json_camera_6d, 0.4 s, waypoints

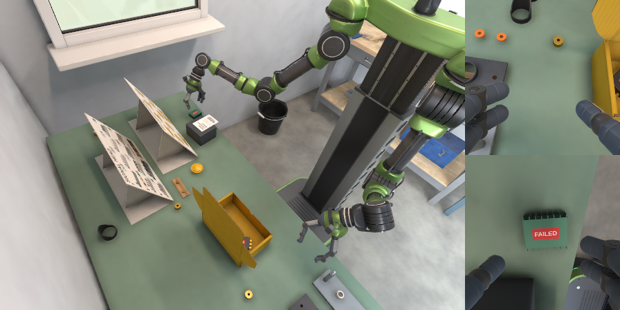R -207 -283 1441, -8 64 76, 66 -54 52, 67, tips 0 -43 145, 12 42 147, -12 42 147. L 255 305 867, -56 78 29, -63 -63 46, 60, tips 0 39 145, 12 -38 146, -12 -38 146. Base. Camera 1829, 8 -64 -76
{"right": {"position": [-0.207, -0.283, 1.441], "rotation": [-0.746, -0.545, 0.383, 0.661, -0.539, 0.521], "gripper": 0.067, "thumb": [0.000, -0.043, 0.145], "index": [0.012, 0.042, 0.147], "middle": [-0.012, 0.042, 0.147]}, "left": {"position": [0.255, 0.305, 0.867], "rotation": [-0.538, -0.069, -0.840, -0.632, -0.626, 0.457], "gripper": 0.060, "thumb": [0.000, 0.039, 0.145], "index": [0.012, -0.038, 0.146], "middle": [-0.012, -0.038, 0.146]}, "base": [0.000, 0.000, 0.000]}

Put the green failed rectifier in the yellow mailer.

{"right": {"position": [-0.211, -0.252, 1.486], "rotation": [-0.734, -0.553, 0.393, 0.674, -0.530, 0.514], "gripper": 0.065, "thumb": [0.000, -0.042, 0.145], "index": [0.012, 0.041, 0.147], "middle": [-0.012, 0.041, 0.147]}, "left": {"position": [0.255, 0.305, 0.867], "rotation": [-0.538, -0.069, -0.840, -0.632, -0.627, 0.456], "gripper": 0.060, "thumb": [0.000, 0.039, 0.145], "index": [0.012, -0.038, 0.146], "middle": [-0.012, -0.038, 0.146]}, "base": [0.000, 0.000, 0.000]}
